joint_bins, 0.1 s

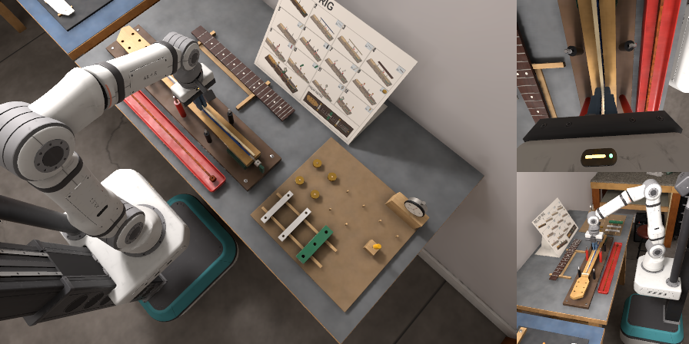R joints -16 5 117 -2 59 107, 450 104 77, 0 -4 -100, -100 0 0, 5. Torso joints 355. Camera 251 -363 891, 20 23 -95, 72 -70 -2

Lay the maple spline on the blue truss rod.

128 128 128 128 128 128 0 128
